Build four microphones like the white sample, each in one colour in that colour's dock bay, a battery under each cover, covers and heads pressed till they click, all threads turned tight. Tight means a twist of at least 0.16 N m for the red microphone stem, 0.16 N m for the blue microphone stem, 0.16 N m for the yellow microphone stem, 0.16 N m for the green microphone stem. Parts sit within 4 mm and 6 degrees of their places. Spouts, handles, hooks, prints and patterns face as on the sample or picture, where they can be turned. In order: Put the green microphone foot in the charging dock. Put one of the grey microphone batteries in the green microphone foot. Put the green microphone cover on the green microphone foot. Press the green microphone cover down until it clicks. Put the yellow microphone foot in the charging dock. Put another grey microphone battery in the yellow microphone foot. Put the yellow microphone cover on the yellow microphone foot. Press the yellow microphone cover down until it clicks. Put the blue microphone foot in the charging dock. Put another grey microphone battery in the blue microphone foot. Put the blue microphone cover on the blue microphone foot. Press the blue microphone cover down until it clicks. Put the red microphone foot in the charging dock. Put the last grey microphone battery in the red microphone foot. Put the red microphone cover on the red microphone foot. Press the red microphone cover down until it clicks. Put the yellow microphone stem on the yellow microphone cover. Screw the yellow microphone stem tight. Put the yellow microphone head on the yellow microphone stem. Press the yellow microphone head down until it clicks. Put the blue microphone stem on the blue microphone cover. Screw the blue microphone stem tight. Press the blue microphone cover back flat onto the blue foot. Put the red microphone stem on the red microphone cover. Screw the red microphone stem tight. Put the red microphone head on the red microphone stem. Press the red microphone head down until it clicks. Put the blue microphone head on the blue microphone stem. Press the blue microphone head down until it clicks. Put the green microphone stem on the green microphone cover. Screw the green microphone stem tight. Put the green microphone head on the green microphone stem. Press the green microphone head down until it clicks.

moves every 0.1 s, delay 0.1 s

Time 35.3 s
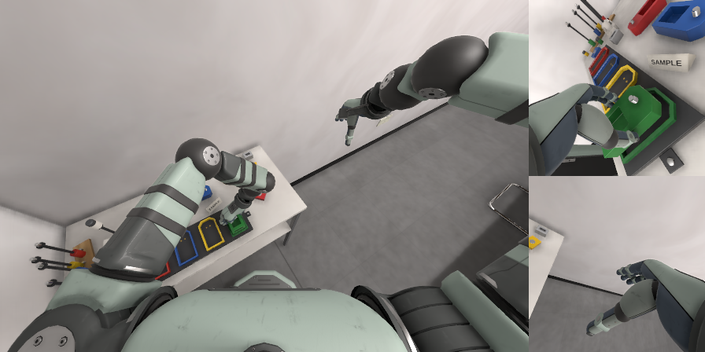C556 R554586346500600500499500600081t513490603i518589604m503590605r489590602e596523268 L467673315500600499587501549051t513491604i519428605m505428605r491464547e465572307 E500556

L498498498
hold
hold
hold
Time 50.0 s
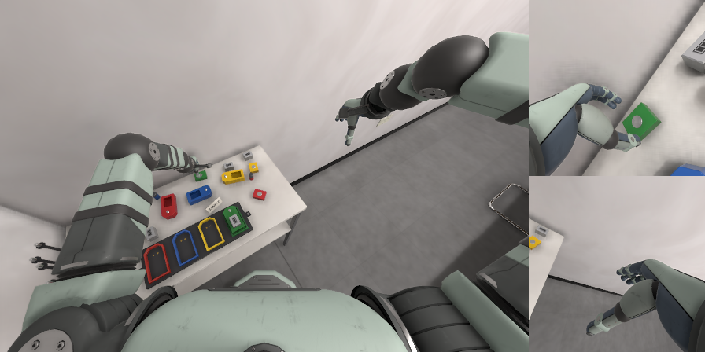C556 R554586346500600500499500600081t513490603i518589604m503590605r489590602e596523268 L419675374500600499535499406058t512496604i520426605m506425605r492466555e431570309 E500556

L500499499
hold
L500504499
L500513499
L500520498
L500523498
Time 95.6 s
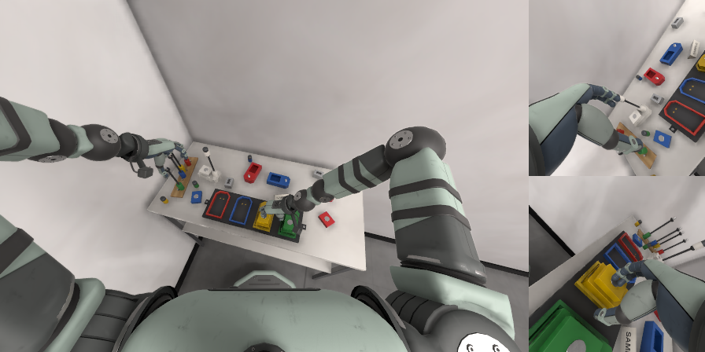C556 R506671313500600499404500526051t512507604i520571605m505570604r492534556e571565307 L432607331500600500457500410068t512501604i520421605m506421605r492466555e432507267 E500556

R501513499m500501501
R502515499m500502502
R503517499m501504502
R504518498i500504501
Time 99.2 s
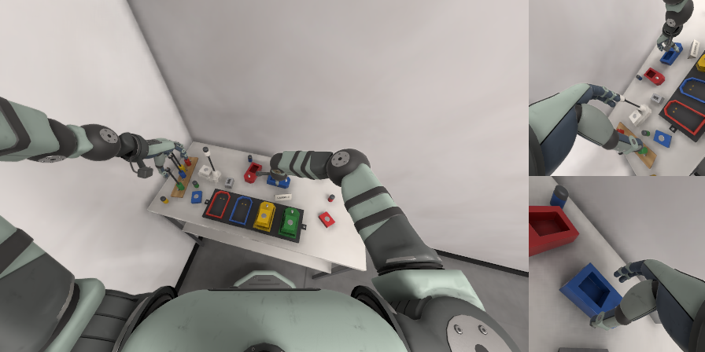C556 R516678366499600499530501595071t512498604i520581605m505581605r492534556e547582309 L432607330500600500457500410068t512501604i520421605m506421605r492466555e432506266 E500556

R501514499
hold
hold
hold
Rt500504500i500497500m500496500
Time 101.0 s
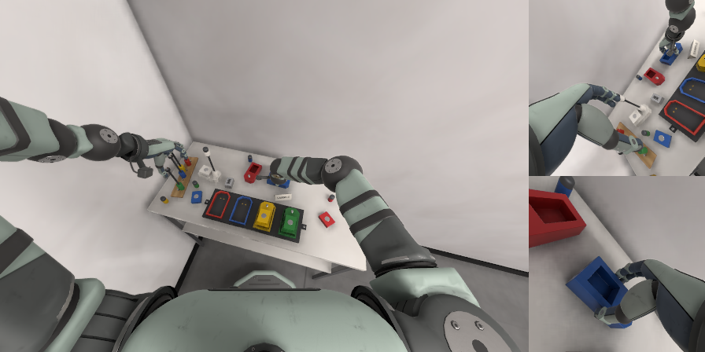C556 R516683366500600500529500596051t513508605i520572606m506572605r492534553e545587308 L432607330500600500457500410068t512501604i520421605m506421605r492466555e432506266 E500556

R491476491501487500500i499483498r500500498
R480472480500475500500r500500498
R470473470500466500500
R463477464500462500500r500500498e511471501
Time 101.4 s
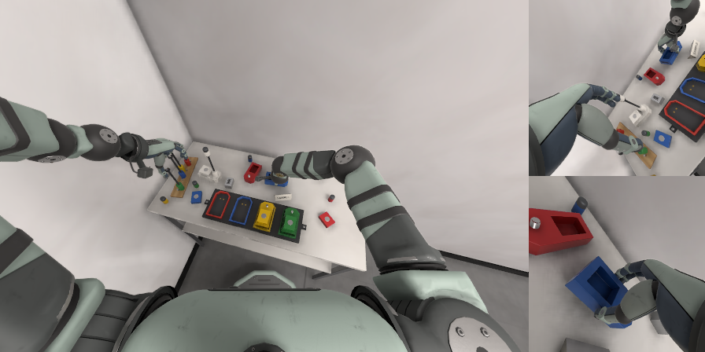C557 R512676362499600500511500599051t513508605i520571605m506571605r492534551e550578309 L432607330500600500457500410068t512501604i520421605m506421605r492466555e432506266 E500556

R460482462500461500500 Le504502503
R458485462500460500500
R458488461500460500500r500501499
R458490461500460501500
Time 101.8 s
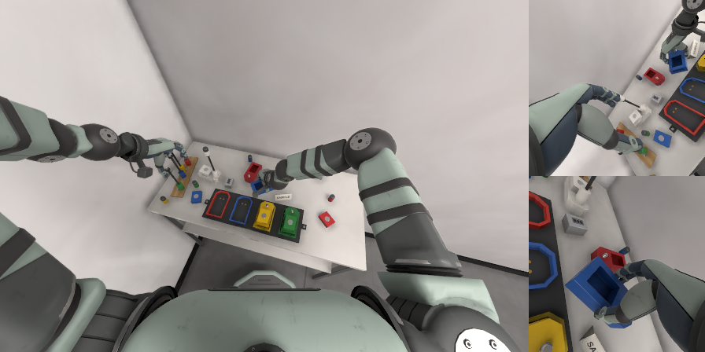C556 R496668348500600500457500590051t513508605i520571605m506571605r492534549e552567310 L432607330500600499457500410068t512501604i520421605m506421605r492466555e433506266 E500556

R459497461499460501500
R460506463500461500500
R468515470500465500500r500501499
R480522480500471501500
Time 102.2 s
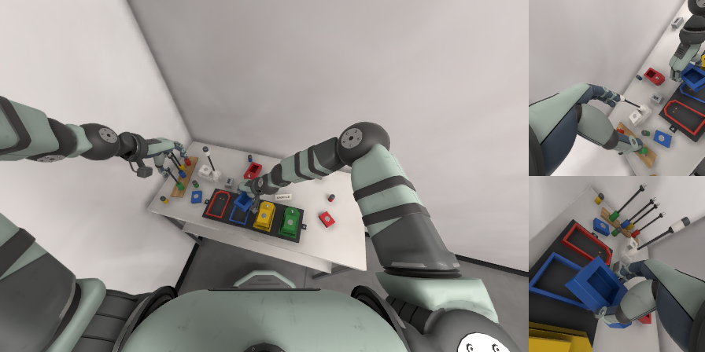C556 R479667332499600499415500553051t513508605i520571605m506571605r492535548e546564309 L432606331500600500457500410068t512501604i520421605m506421605r492466555e433506266 E500556

R492520491500481501500
R499511497500491500500
hold
hold
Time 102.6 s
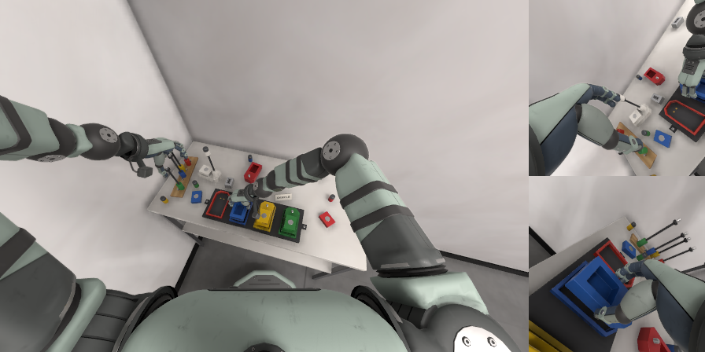C556 R473674326499600499403499525051t513508605i520571605m506571605r492536547e541571309 L432607330500600500457500410068t512501604i520421605m506421605r492466555e433506266 E500556

R501498498
R501500499501501500500
R502502499501502499500
R502505499501502499500
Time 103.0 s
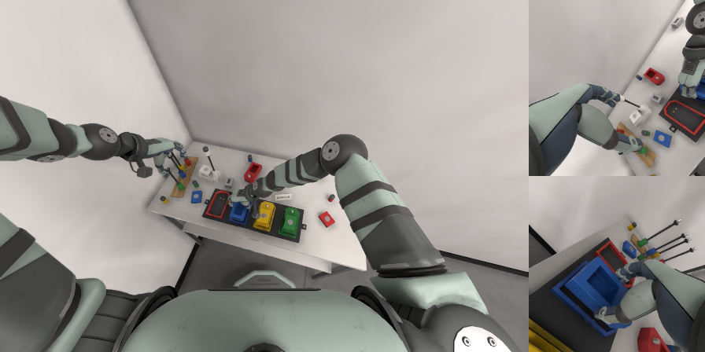C556 R473674327499600499403499525051t513508605i520571605m506571605r492536547e541571309 L432606330500600500457500410068t512501604i520421605m506421605r492466555e433506266 E500556

R502505499
R501506499
R501506499
R501507499
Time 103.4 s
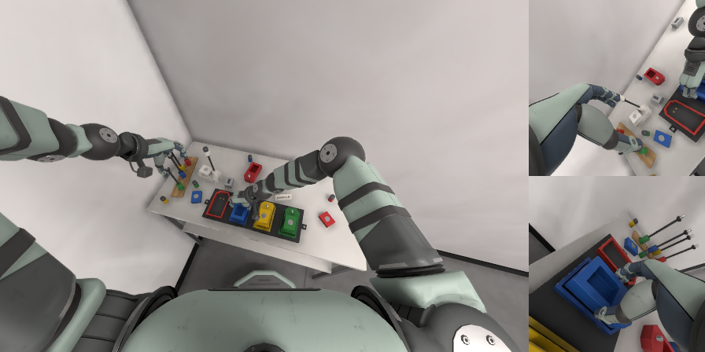C556 R473677327500600500404500527051t513508605i520571605m506571605r492536547e540573309 L432606330500600500457500410068t512501604i520421605m506421605r492466555e433506266 E500556

R501507499
R501505499
Rt503533492
hold
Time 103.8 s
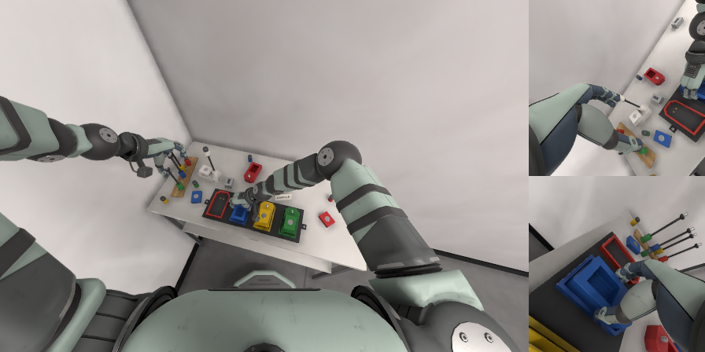C556 R473679327500600500404500527051t513508605i520571605m506571605r492536547e539576309 L432606331500600500457500410068t512501604i520421605m506421605r492466555e433506267 E500556

hold
Rt503525496i498487499m499488498
R501501499t501509500i499496500m500496500
R501499499t500499500i500501500m500501500
R502497499e503501501
R503490499500502500500i500501500m500501500e506493501
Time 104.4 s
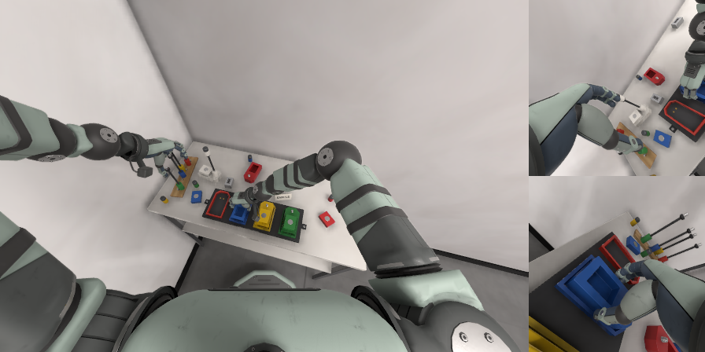C556 R473679327500600500404500527053t513506605i520572605m506572605r492536547e539576309 L432607331500600500457500410068t512501604i520421605m506421605r492466555e433506267 E500556

R507481501500505500500t499500500i500501500m500501500e509485502
R521476509501513500500t500498500i500503500m500503500
R536480516500521500500t500493500i500506500m500506500r500499502
R548485522500526500500i500507500m500507500r500499504
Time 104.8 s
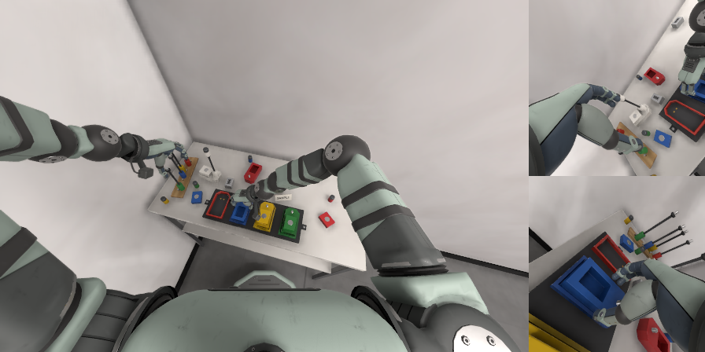C556 R477674328500600500406500535056t513505605i520574605m506574605r492536547e544571309 L432608331500600500457500410068t512501604i520421605m506421605r492466555e433507267 E500556

R553490525500527500500i500504500m500504500r500498505
R555495526500528500500t500499500i500501500m499501500r500499505
R554497526500528500500r500499504
R554497526500528500500r500500503e530500496
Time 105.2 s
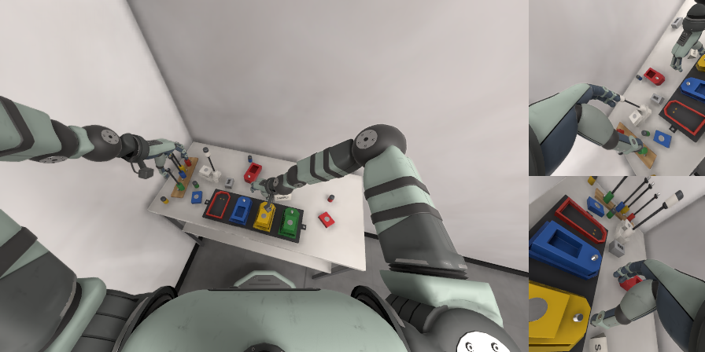C556 R497670339500600500426500568068t513499605i520580605m506580605r492534552e557565309 L432607331500600500457500410068t512501604i520421605m506421605r492466555e433507267 E500556

R555497526500528500500
R555497525500529500500
R554496526500529500500
R554497526500528500500
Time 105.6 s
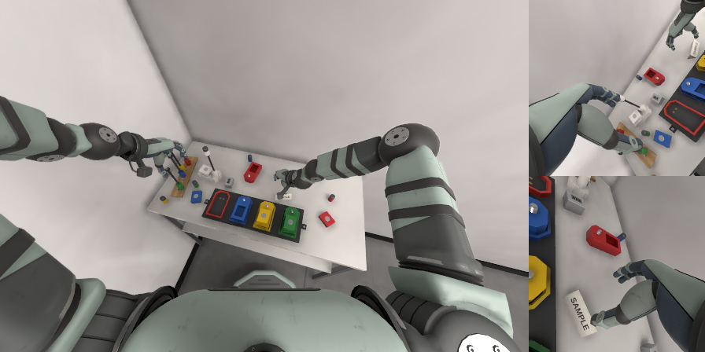C556 R519668350500600500460500591067t513499605i520579605m505579605r492534555e569563307 L432606330500600500457500410068t512501604i520421605m506421605r492466555e433506266 E500556

R554497526500528500500
R554498525500528500500
R554499525500528500500e510510498
R553500525500528500500e507515500
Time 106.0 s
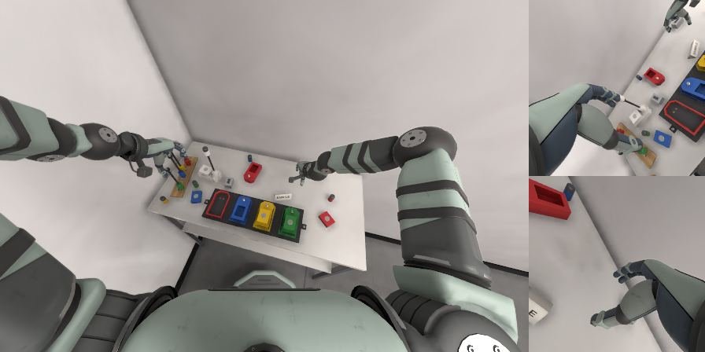C556 R541667361499600499499501600067t513499605i520579605m505579605r492534555e575564305 L432606331500600500457500410068t512501604i520421605m506421605r492466555e433506266 E500556

R551503524500527500500
R540508519501523500500
R528511513501517499500
R514508506500509499500
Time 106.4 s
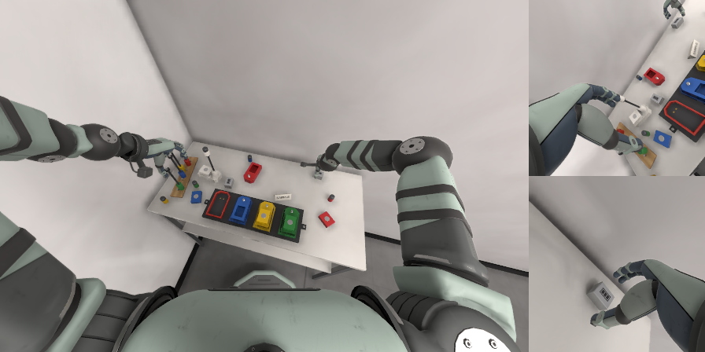C556 R562669372499600499536501593067t513500605i520579605m505579605r492534555e577570305 L432607330500600500457500410068t512501604i520421605m506421605r492466555e432506267 E500556

hold
hold
hold
hold
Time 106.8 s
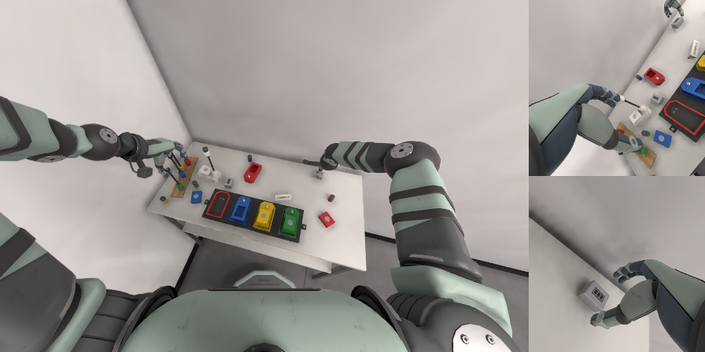C556 R565672373499600499544501590067t513500605i520579605m505579605r492534555e576573306 L432607330500600500457500410068t512501604i520421605m506421605r492466555e433506266 E500556

hold
R501509502t500503500i500497500m500497500
R502518504t500506500i500494500m500493500
R502524503t500509500i500491500m500495500
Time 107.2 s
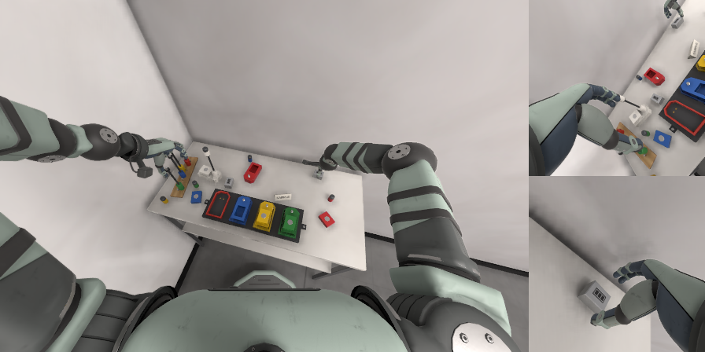C556 R566674374499600499543501590065t513501605i520578605m505578605r492534555e575574306 L432607330500600500457500410068t512501604i520421605m506421605r492466555e433506267 E500556

R501522501t500504500i500496500m500495500
R501515499501500500500t500503500i500495500m500495500
R500505498i500499500m500499500
Rt500512499i499494500m500495499r500500499
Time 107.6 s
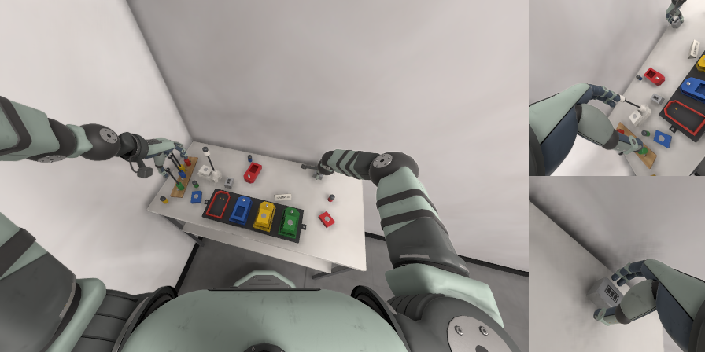C556 R566682375499600500543501590052t513507605i520571605m505571605r492534555e572582306 L432607330500600500457500410068t512501604i520421605m506421605r492466555e433506266 E500556

Rt500501500i500499500m500498500r500500501
Rt500502500i500498500
Rt500499500i500499500m500499500r500500501
Rt500504500i500495500m500496500
R500499499m500495500
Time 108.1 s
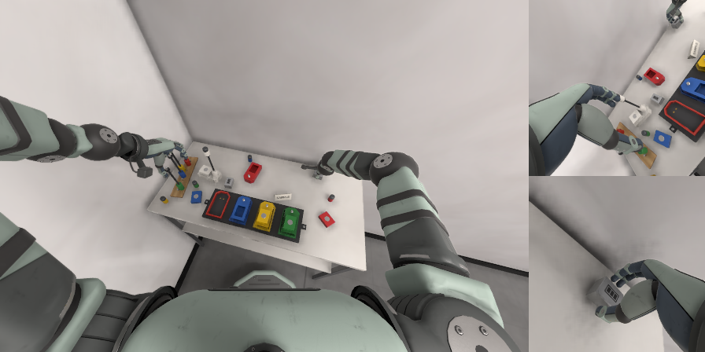C556 R566682375499600500543500590045t513511605i520568605m505569605r492534556e572582306 L432607330500600500457500410068t512501604i520421605m506421605r492466555e433506266 E500556

Rt500504500i500495500m500495500
Rt500504500i500495500m500495500
Rt500504500i500494500m500495500
Rt500504500i500494500m500495500
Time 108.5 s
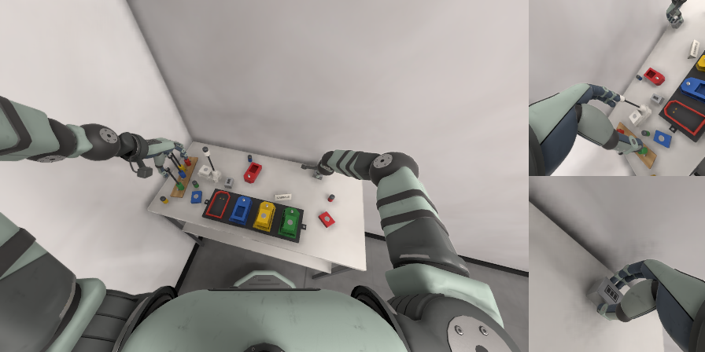C556 R566682375499600500543500590035t513515605i520562606m505563605r492534556e572582306 L432607330500600500457500410068t512501604i520421605m506421605r492466555e433506266 E500556

Rt500499500i500499500m500495500
Rt500503499i500497499m500499499
Rt501514497i499493498m500496498r500500498
Rt502524494i499489497m500492497
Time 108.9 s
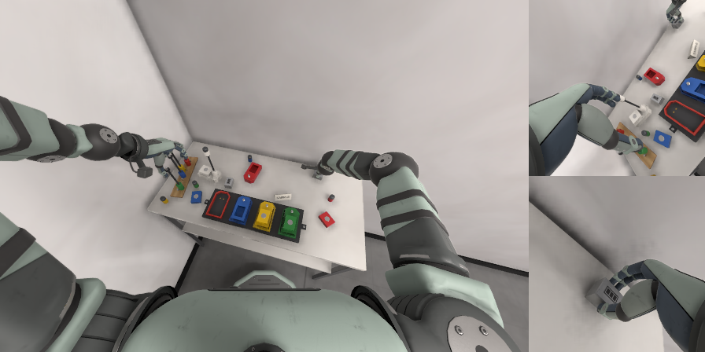C556 R566682375499600500543500590031t513515605i520559606m505559605r492534556e572582306 L432607330500600500457500410068t512501604i520421605m506421605r492466555e433506266 E500556

R500497499500499500500t502527492i498487497m500489497r500500497
R498489498500497500500i498487496m500489496
R493479497500495500500i498486496m500488496r500500498
R475475494500487500500r500500498
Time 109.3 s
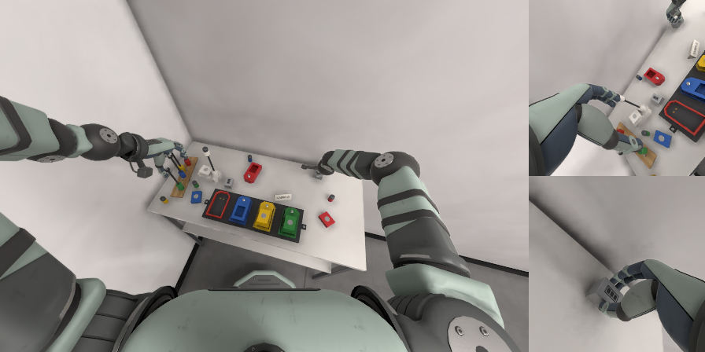C556 R566680375499600500542501591028t513519604i520559605m505559605r492534553e573581306 L432607330500600500457500410068t512501604i520421605m506421605r492466555e433506266 E500556

R457476489500479500500r500500498
R445481485500474501500
R440486483500472501500t503525492r500500498e493486502
R438491481500471500500
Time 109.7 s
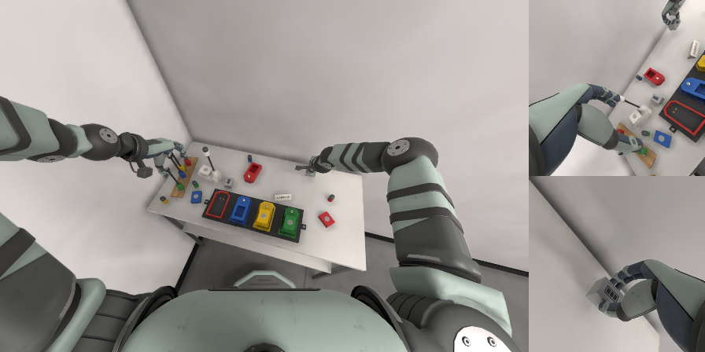C556 R551671371499600500517500599028t512518604i520558605m506559605r492534551e573570307 L432607330500600500457500410068t512501604i520421605m506421605r492466555e433506266 E500556

R439492479500472500500
R441493477500472500500r500501498
R442493474500472500500
R443492470500472501500
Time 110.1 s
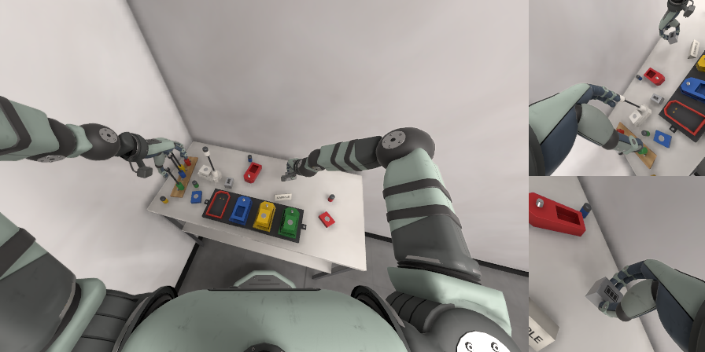C556 R526668363499600499477500597028t513518604i520558605m506559605r492534549e567566308 L432606330500600500457500410068t512501604i520421605m506421605r492466555e433506266 E500556

R445492467500472501500
R447493464500472501500r500501499e481497502
R448493462500472500500e480496501
R450494460500472500500e477498501
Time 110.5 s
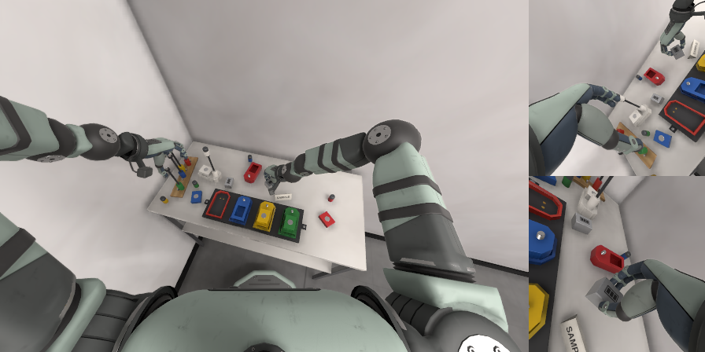C556 R503665350499600499440500580028t513518604i520558605m506559605r492535548e559562309 L432606330500600500457500410068t512501604i520421605m506421605r492466555e433506266 E500556

R452494458500472500500
R454498456499472500500
R457501458500473501500
R466509466500477501500
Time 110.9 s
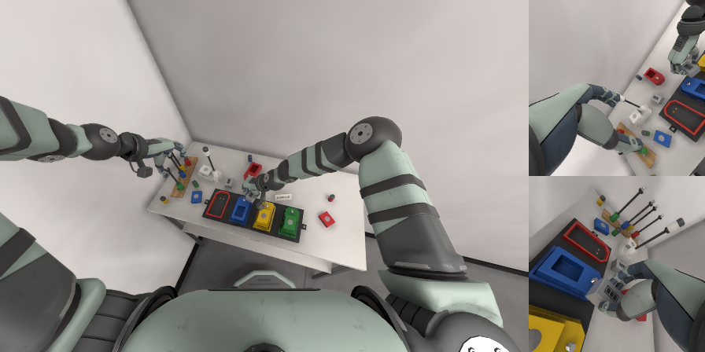C556 R482663333500600499413500550028t513518604i520558605m506559605r492536547e549561309 L432607330500600500457500410068t512501604i520421605m506421605r492466555e433506266 E500556

R478514476500483500500
R490511487500490500500
R498504495
R501500499
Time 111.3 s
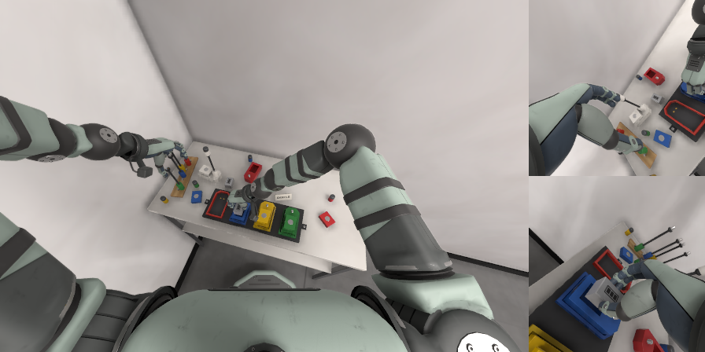C556 R472668322500600499403500526028t513518604i520558605m506559605r492536547e541565308 L432607331500600500457500410068t512501604i520421605m506421605r492466555e433506267 E500556

hold
hold
R502502499500502500500
R503505499500503500500
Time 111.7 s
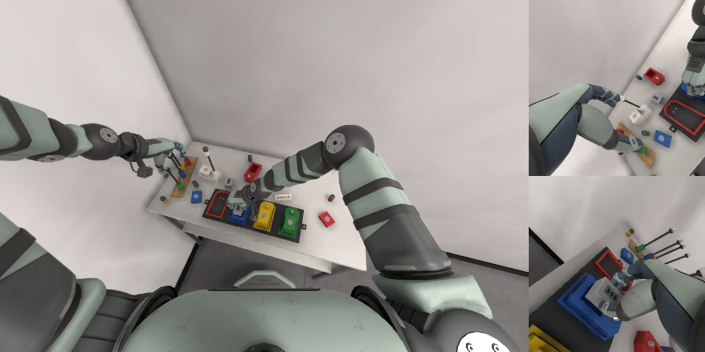C556 R472668322499600499403500526028t513518604i520558605m506559605r492536547e540565308 L432607331500600500457500410068t512501604i520421605m506421605r492466555e433506266 E500556

R503506500500503500500
R502506500
R501507499
R501508499
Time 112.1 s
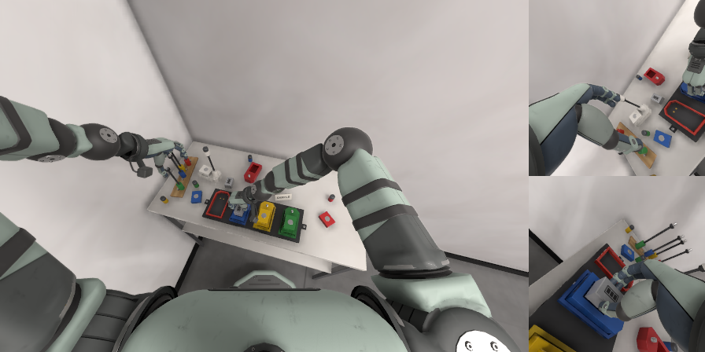C556 R472671322499600499404500529028t513518604i520558605m506559605r492536547e541567309 L432607331500600500457500410068t512501604i520421605m506421605r492466555e433506266 E500556

R501508499
R501509499
R501510498
R501509499
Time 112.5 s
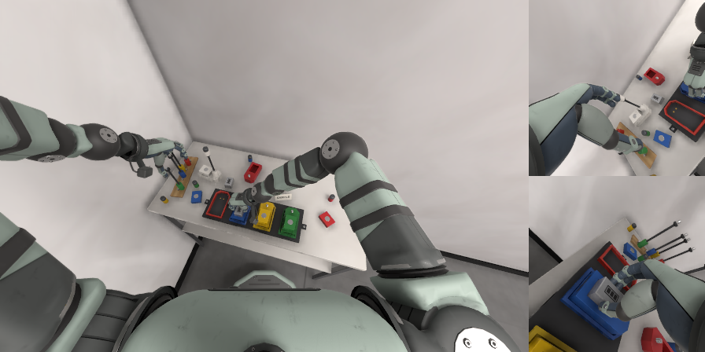C556 R472674322499600499404499529028t513519604i520558605m506559605r492536547e540570309 L432606331500600500457500410068t512501604i520421605m506421605r492466555e433506267 E500556

R501506499
hold
hold
hold
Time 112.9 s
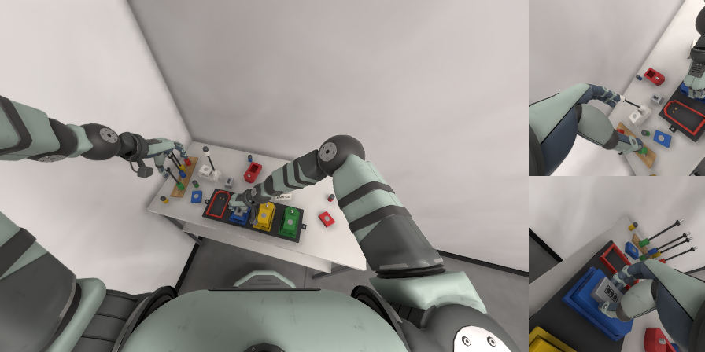C556 R472675323499600499404499529028t513518604i520558605m506559605r492536547e539572309 L432607331500600500457500410068t512501604i520421605m506421605r492466555e433506267 E500556

R502503499t501513497i500493498m499494498
R502502499t500501500i500500501m500499500
R502501499t500499500i500501500m500501500
R502498498
R504489498500501500500t500500499i500501500m500501500
R507477499500503500500t500499500i500501500m500501500e511483501
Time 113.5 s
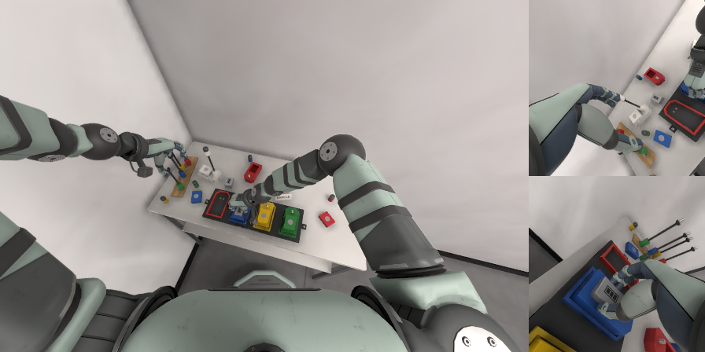C556 R472675322499600499404500529031t513516605i520560606m506560605r492536547e540571309 L432607331500600500457500410068t512501604i520421605m506421605r492466555e433506267 E500556

R520465501501507500500t500495500i499505500m500504500e521469500
R534458501501510500500t500494500i500507500m500506500r500499504e532461498
R545457502500512500500r500498505
R550458503499513500500t500498500r500498507
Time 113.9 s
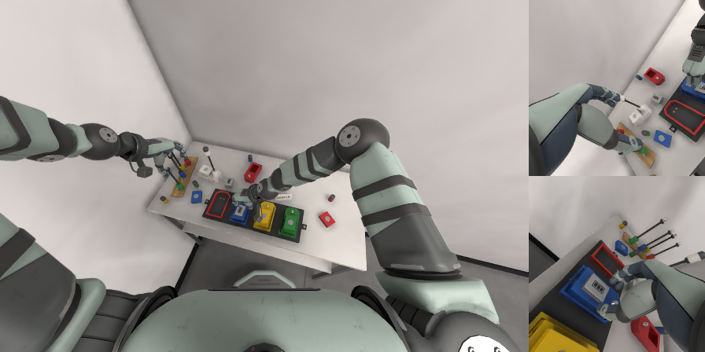C556 R480663323500600500407500537038t513513604i520564606m506564605r492536548e548559308 L432606330500600500457500410068t512501604i520421605m506421605r492466555e433506266 E500556

R553461503499513500500
R553462504500513500500r500500503
R554463503500513500500r500500502
R554463503500514500500
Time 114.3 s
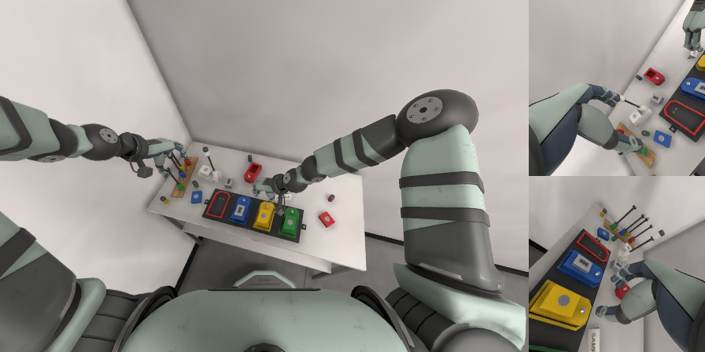C556 R501647325499600499416500554043t513511604i520567606m506567605r492534554e566543302 L432607331500600500457500410068t512501604i520421605m506421605r492466555e433506267 E500556

R554463503500514500500
R554462503500513500500
R554462503499513500500e542480456
R554463503499513499500
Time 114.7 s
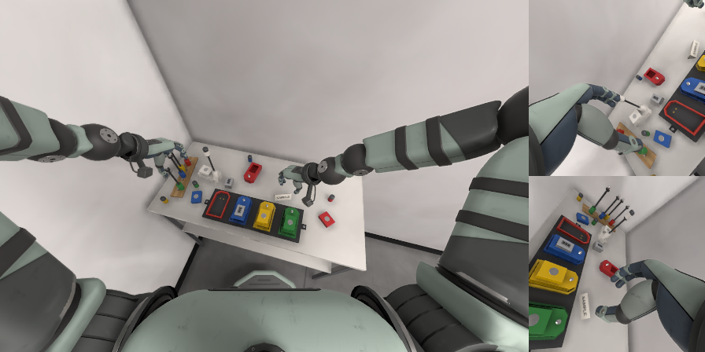C556 R523631327499600500428499569043t513511604i520567606m506567605r492533555e584531288 L432607331500600500457500410068t512501604i520421605m506421605r492466555e433506267 E500556

R554463503500513499500
R554463504500514499500
R554464503500514500500
R553467503500513500500
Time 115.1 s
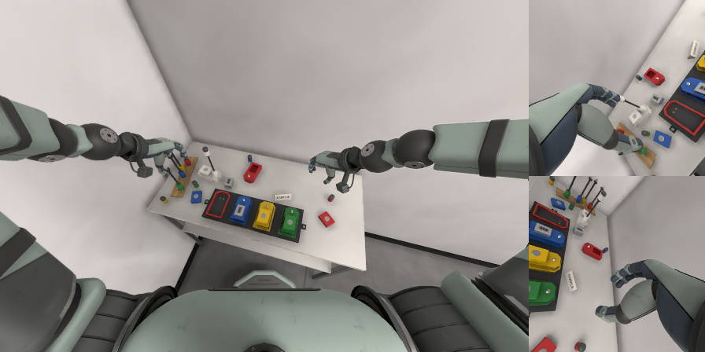C556 R545616329499600500443500582043t513511604i520567606m506567605r492533555e599525267 L432607331500600500457500410068t512501604i520421605m506421605r492466555e432506267 E500556

R546478503500511500500
R535489503500508499500
R520497501500505499500
hold
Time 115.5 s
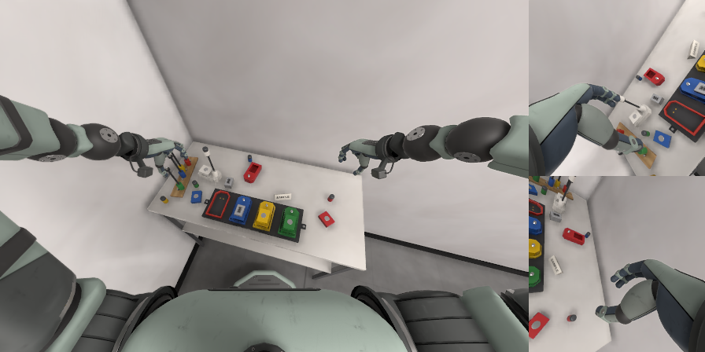C556 R564606331499600500456500590043t513511604i520567606m506567605r492534555e606525254 L432606331500600500457500410068t512501604i520421605m506421605r492466555e432507267 E500556

hold
hold
hold
hold
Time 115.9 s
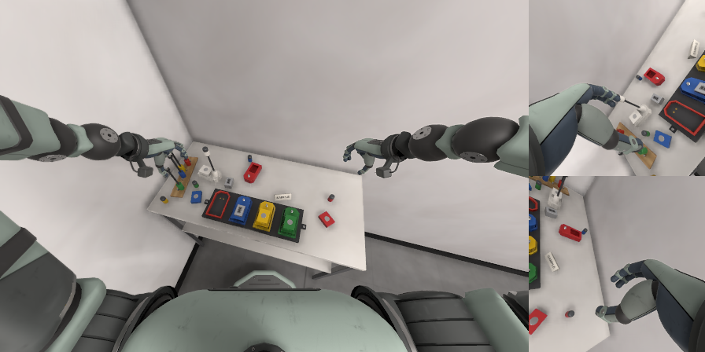C556 R566606330499600500458500591043t513511604i520567606m506567605r492534555e606525252 L432607331500600500457500410068t512501604i520421605m506421605r492466555e432506267 E500556

R499499499
hold
hold
R499499498
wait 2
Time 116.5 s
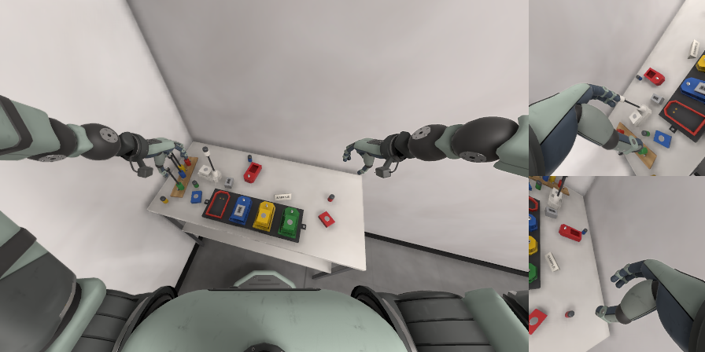C556 R566606330500600500458500591043t513511604i520567606m506567605r492534555e606525253 L432607331500600500457500410068t512501604i520421605m506421605r492466555e432506267 E500556

B499499495
B496495482
B492491464
B488487448
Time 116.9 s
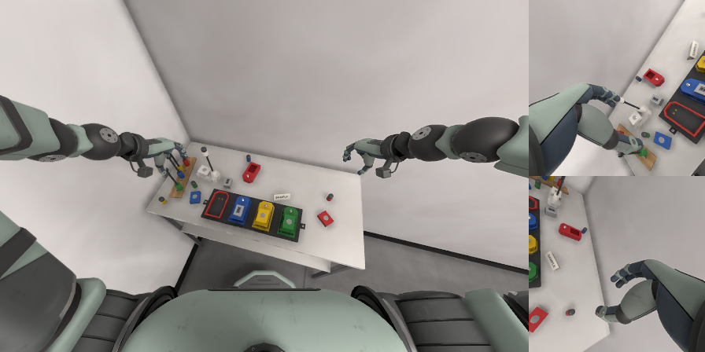C556 R566606330500600500458500591043t513511604i520567606m506567605r492534555e607525252 L432607331500600499457500410068t512501604i520421605m506421605r492466555e433506266 E500556

B485485439
B485484438
B487486446
B491490460
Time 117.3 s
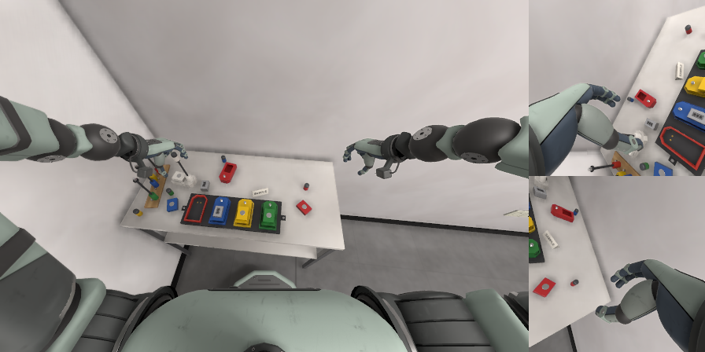C556 R566606330499600500458500591043t513511604i520567606m506567605r492534555e606525252 L432606330500600500457500410068t512501604i520421605m506421605r492466555e432506267 E500556

B495495479
hold
hold
hold
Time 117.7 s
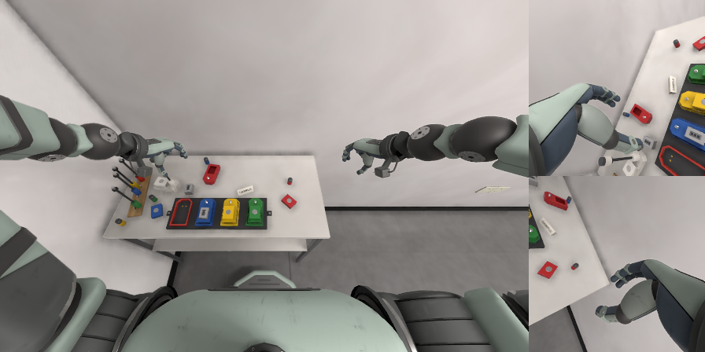C556 R565606331499600500458500591043t513511604i520567606m506567605r492534555e605525254 L431606331500600500457500410068t512501604i520421605m506421605r492466555e431507268 E500556

hold
hold
L494508497500497500500t500502500i500498500m500498500
L483520497500493500500
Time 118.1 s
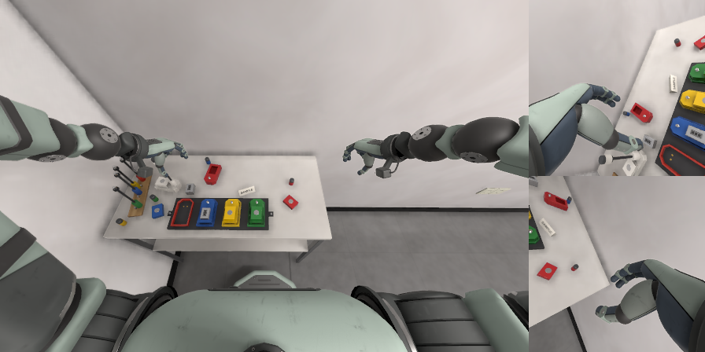C556 R566606330500600500458500591043t513511604i520567606m506567605r492534555e606525252 L432607331500600500457500410068t512501604i520421605m506421605r492466555e433506267 E500556

L471534498500489500500
L464541497500486500500
L462545496500484500500
L462545495500484500500
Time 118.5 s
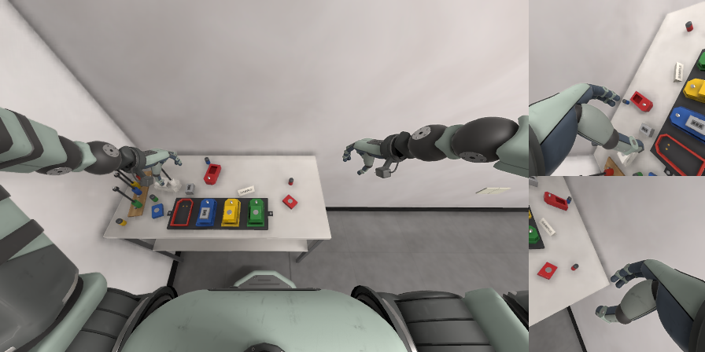C556 R566606330499600500458500591043t513511604i520567606m506567605r492534555e606525253 L422619330500600499470499405072t512503604i520419605m506419605r492466555e425512274 E500556

L463545494500484500500
L463544494501484501500
L463545495501484501500
L463545496500485500500
